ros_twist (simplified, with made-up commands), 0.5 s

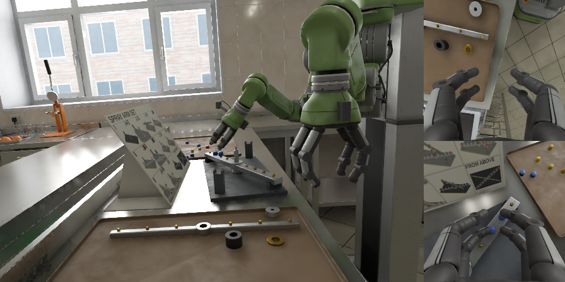R 553 64 102, 57 -20 -80, -34 -94 0, 20, tips 18 -18 147, 18 18 147, -18 18 147, -18 -15 146. L 345 610 149, 0 0 -100, -98 -18 0, 55, tips 19 36 146, 18 -35 146, -18 -36 146, -18 35 146. Base. Camera 532 1102 327, 4 -98 -20, -100 -3 -7

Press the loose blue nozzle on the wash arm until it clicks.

right_twist: {linear: {x: 0.005, y: 0.013, z: 0.001}, angular: {x: 0.00, y: 0.00, z: 0.00}}
right_gripper: {position: 0.020}
right_thumb: {thumb_x: 0.000, thumb_y: 0.000, thumb_z: 0.000}
right_index: {index_x: 0.000, index_y: 0.000, index_z: 0.000}
right_middle: {middle_x: 0.000, middle_y: 0.000, middle_z: 0.000}
right_ring: {ring_x: 0.000, ring_y: -0.005, ring_z: 0.000}
left_twist: {linear: {x: 0.000, y: 0.000, z: 0.000}, angular: {x: 0.00, y: 0.00, z: 0.00}}
left_gripper: {position: 0.055}
left_thumb: {thumb_x: 0.000, thumb_y: 0.000, thumb_z: 0.000}
left_index: {index_x: 0.000, index_y: 0.000, index_z: 0.000}
left_middle: {middle_x: 0.000, middle_y: 0.000, middle_z: 0.000}
left_ring: {ring_x: 0.000, ring_y: 0.000, ring_z: 0.000}
cmd_vel: {linear: {x: 0.000, y: 0.000}, angular: {z: 0.000}}
